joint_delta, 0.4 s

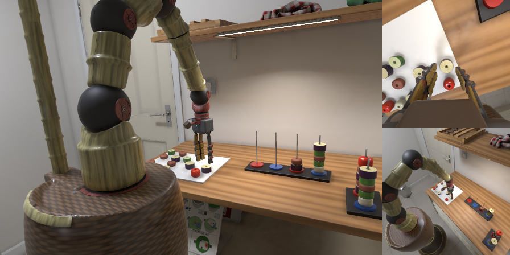R joints -12 19 38 93 -1 30 23, 554 112 75, 1 -1 -100, -18 -98 0, 54. Torso joints 310. Base. Camera -320 -594 482, 73 65 -23, 65 -76 -8

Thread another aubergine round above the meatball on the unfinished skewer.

R503501499498501501495500 B500500500
